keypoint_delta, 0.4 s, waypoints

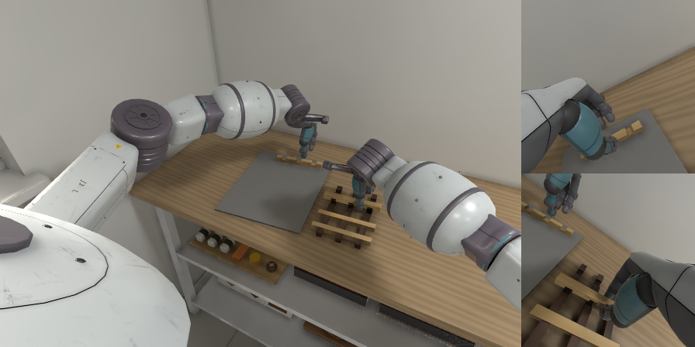R 255 660 731, -1 100 2, 46 -2 89, 2, tips 22 43 153, 24 74 154, 9 56 79. L 121 635 982, -1 100 1, -34 0 -94, 28, tips 21 -34 153, 34 -82 155, 9 -82 155. Base. Camera 710, -3 60 80, 100 6 0

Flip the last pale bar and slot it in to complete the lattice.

R500503500501499503497500495t502510497i502490497m500500500 L500504500497501496501501504t500500500i500500500m500500500
